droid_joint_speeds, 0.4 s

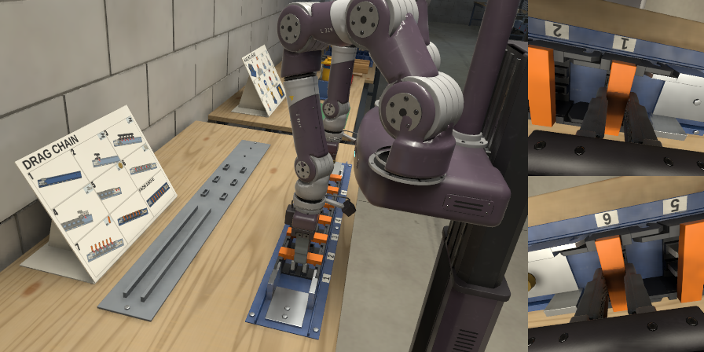R joints 46 21 77 81 -18 0 -28, 231 -366 56, 0 0 -100, 0 100 0, 25. L joints -32 40 51 110 0 -21 31, 230 84 57, 0 0 -100, 0 100 0, 25. Torso joints 858. Base. Camera 147 923 656, 19 -88 -44, -97 -25 7

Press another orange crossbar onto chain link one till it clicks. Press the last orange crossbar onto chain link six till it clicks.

[0.00, 0.03, 0.01, -0.04, 0.00, 0.00, 0.00, 1.00, 0.01, 0.02, 0.01, -0.03, 0.00, 0.00, -0.01, 1.00, -0.003, 0.000, 0.000, 0.000]
